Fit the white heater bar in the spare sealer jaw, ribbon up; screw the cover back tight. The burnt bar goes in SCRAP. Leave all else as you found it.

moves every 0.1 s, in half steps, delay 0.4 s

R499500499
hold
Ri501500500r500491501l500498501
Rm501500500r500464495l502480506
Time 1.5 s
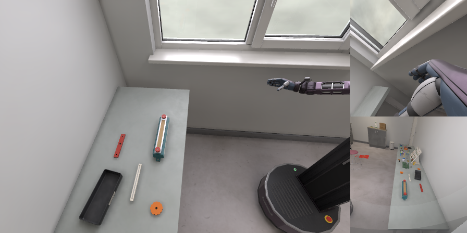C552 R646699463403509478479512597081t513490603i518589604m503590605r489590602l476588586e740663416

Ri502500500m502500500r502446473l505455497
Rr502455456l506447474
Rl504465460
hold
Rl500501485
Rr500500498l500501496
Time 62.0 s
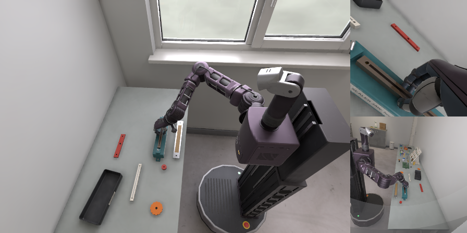C552 R471722395500600500401500511014t513525604i521551605m505551606r492534556l482533550e529656447

R500482497r500500498l501500498
R501474499r500500498
R501466499r500500498l500500498e503476500
R501458499
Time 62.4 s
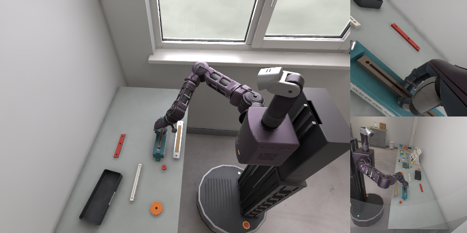C552 R471722395500600500401500511012t513527604i520551605m506551604r492534553l483533549e529656447

R489460488r500500498l500500498
R470464473500502500500
R447472453500506500500
R430482440501514501500t500510497r500500498l500501499
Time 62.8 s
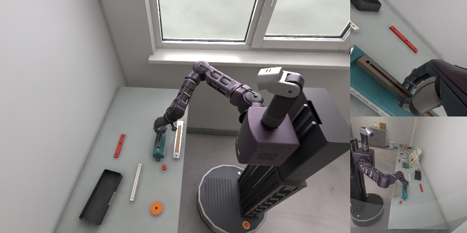C552 R471715395500600500401500511012t513527604i520551605m506551604r492534551l483533546e530652447

R421490433501518501500
R419496430500520500500
R419498430500520500500e439504402
R419498430500520500500r499501499l500501499e445502394
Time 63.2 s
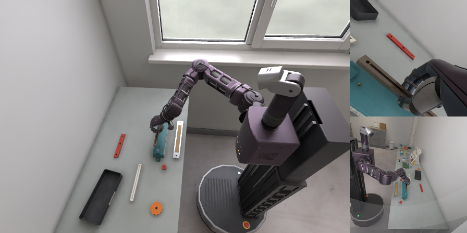C552 R464710389500600500401500514012t513527604i520551605m506551604r492534550l483533545e522649439

R419498430501520501500
R419498430501520501500
R424498434500518503500
R430498440500514503500
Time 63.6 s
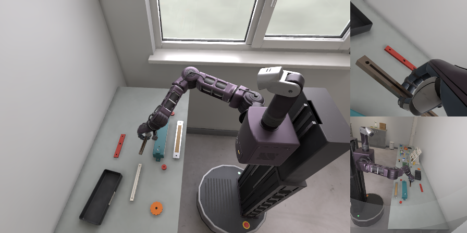C552 R448710376501600500404501527012t512527604i520551605m506551605r492534548l482534544e510650420

R450500456500508503500r500501499
R474498477
R493498495501502501500
R501498501
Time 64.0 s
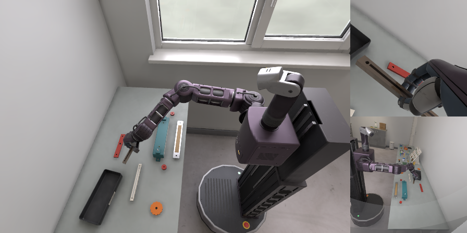C552 R433710363501600500408501538012t512527604i520551605m506551605r491535548l482535543e503654398

hold
hold
B506506506
B517516516
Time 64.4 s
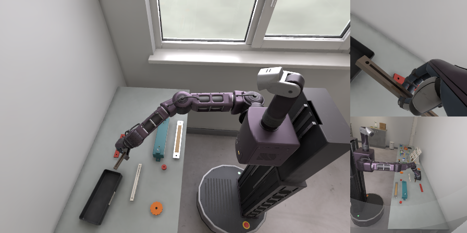C552 R428709359501600500409500541012t512527604i520551605m506551605r491535547l482535543e502656392

B528528526
B536536533
B539539537
B537536535
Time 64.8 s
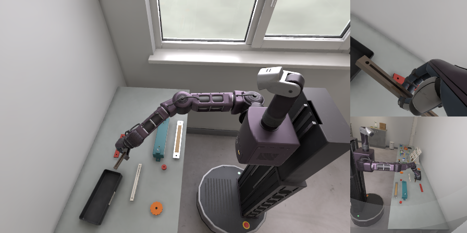C552 R425709355500600500408500539012t512527604i520551605m506551605r491535547l482535543e498656387

B530530529
B520520519
B508509509
hold
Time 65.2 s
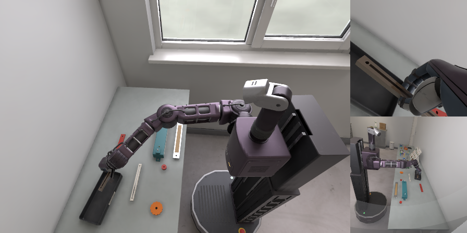C552 R407710322501600501405501530012t512527604i520551605m506551605r491535547l482535543e478656363

R504496507499500501500
hold
hold
hold
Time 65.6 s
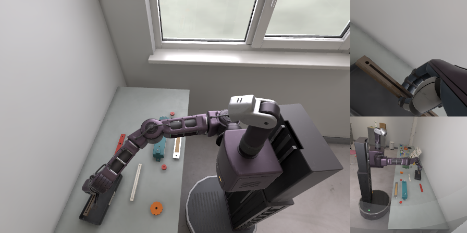C552 R403710310501600501404500526012t512527604i520551605m506551605r491535547l482535543e472655355

hold
hold
hold
hold
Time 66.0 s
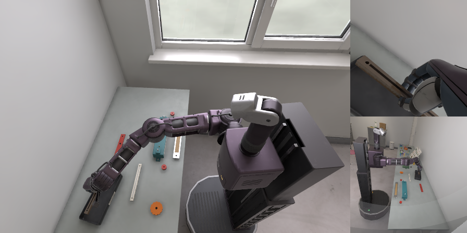C552 R403710311500600500404500526012t512527604i520551605m506551605r491535547l482535543e472656354

R500520500501502501500
R501542501
R501568504501504504500
R501578504501504504500
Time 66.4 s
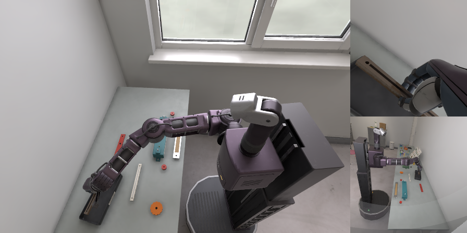C552 R403710311500600500404500526012t512527604i520551605m506551605r491535547l482535543e472656354

R501576504
R500562503
R500542503
R501526501t501507498i500496499m499496499
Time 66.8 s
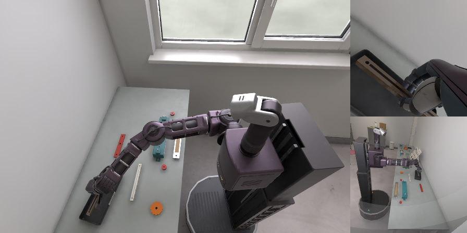C552 R403721312498600501404498529012t512527604i520551605m506551605r491535547l482535543e473663353

R501510499t500502500i500499500m500499500
Rt500499500i500501500m500501500
Rt500497500i500503500m501503500
Rt500496500i500505500m500505500
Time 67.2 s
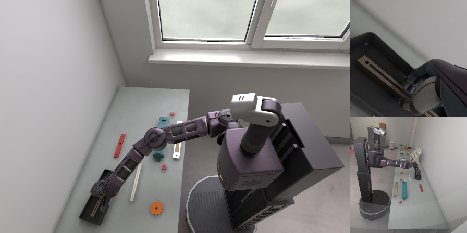C552 R402731312498600501404498529012t512527604i520551605m506551605r491535547l482535543e473669351

Rt500496500
hold
Rt500496500
hold
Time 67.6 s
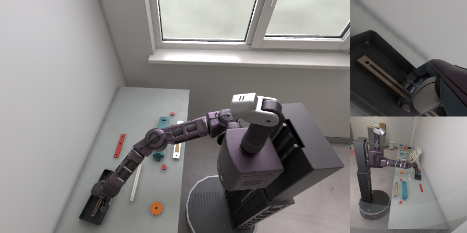C552 R402731312498600501404498529017t512525604i520554605m506554605r491535547l482535543e474669351

hold
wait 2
Rt500498501
hold
R503500500
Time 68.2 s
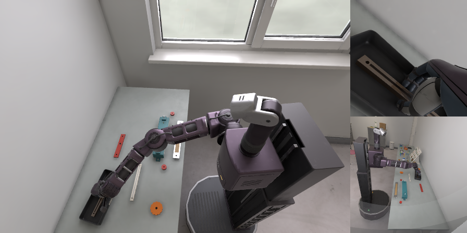C552 R402731312498600501404498529023t512521604i520557605m506557605r491535547l482535543e474669351

hold
hold
Rt500498500
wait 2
R501486499
R501472499
R501450499t500500501i500501500m500501500r500500501l500500501e493462507
R504438499t500501500r500497503l500499503e494456514
R512428505t500501500i500502500r500499505e491452526
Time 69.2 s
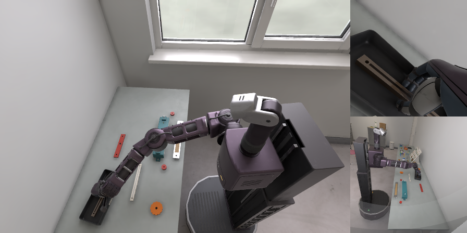C552 R403730312498600501404498529024t513520604i520557605m506557605r491535547l482535543e473669351

R526430511500498500500i500501500m500501500r500499503l500499505
R553438523499494499500r500500502
R576450534499490499500t500499500r500500502l501499503e501436591
R594468542499488499500l501499502e509420588
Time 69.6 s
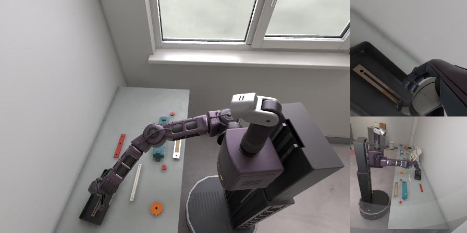C552 R404718313498600502404497529025t513521604i520558605m506558605r492534551l482534546e472661355

R602486545500488497500r500500502l501500501e515428580
R604506544502488496500r500500502l500500501e519454575
R600518542500488497500e519460561
R589540539499488496500r500500502e515482546
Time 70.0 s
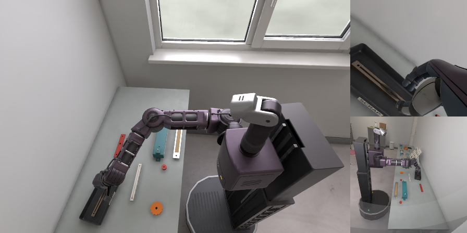C552 R416710318497600501403497523025t513520604i520558605m506558605r492534553l482533549e472649370

R575558532499490496500
R550568520500492497500
R526562509500494497500
R510540502
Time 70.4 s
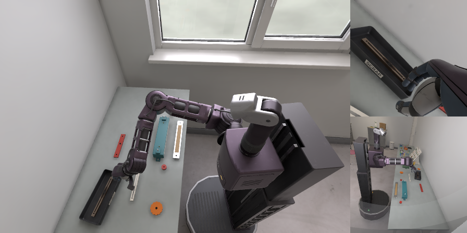C552 R434713327498600500401498516026t513520604i520558605m506558605r492534555l482533550e476641383

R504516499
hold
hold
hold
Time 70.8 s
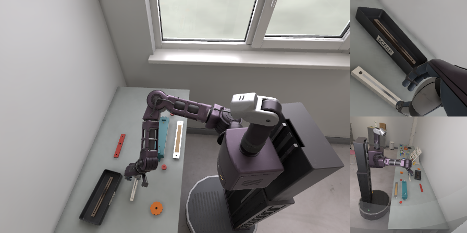C552 R441725330500600500401500511026t513520604i520558605m506558605r492534556l482533550e476647386

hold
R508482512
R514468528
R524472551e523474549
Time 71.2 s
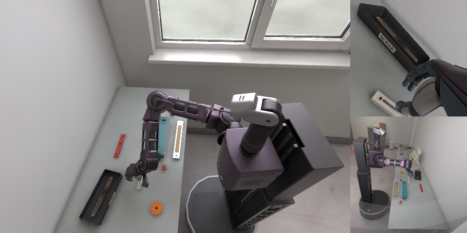C552 R441725330500600500401500511026t513520604i520558605m506558605r492534556l482533550e476648386

R531492561501500501500
R527516554
R519528534
R511524515
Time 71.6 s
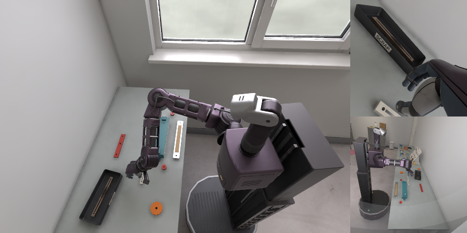C552 R443721335500600500401500511026t513520604i520558605m506558605r492534556l482533550e478645391

hold
R501502499500498500500
hold
R501500499500500500500
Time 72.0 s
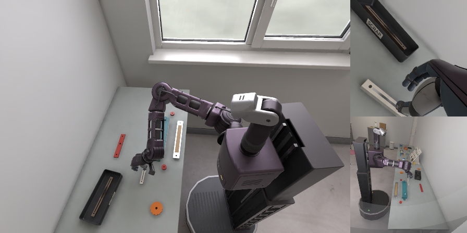C552 R447725343500600500401500511026t513520604i520558605m506558605r492534556l482533550e481647398

R504494507
R512484519
R517486531
R518502532
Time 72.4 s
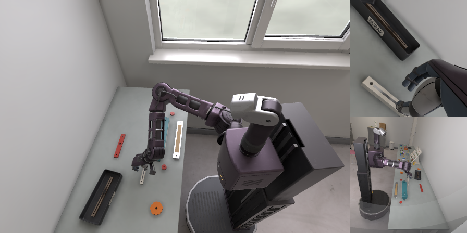C552 R447725343500600500401500511026t513520604i520558605m506558605r492534556l482533550e481647398

R513514523
hold
R503502500
R501498499
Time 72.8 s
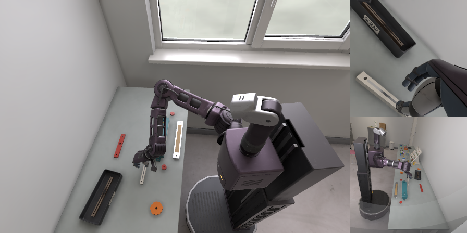C552 R449723348500600500401500511026t513520604i520558605m506558605r492534556l482533550e484646404

hold
hold
hold
R501514499e496502496
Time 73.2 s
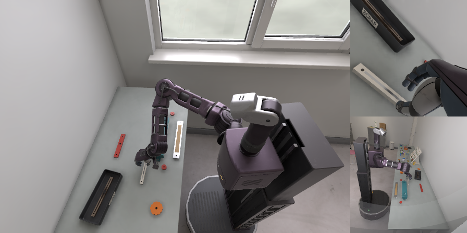C552 R450725349500600500401500511026t513520604i520558605m506558605r492534556l482533550e485647405

R501528499500502500500t500504500i500495500m500495500
R503536497
R503532497i500495500
R501520499t500504500i500495500m500495500
Ri500495500m500495500
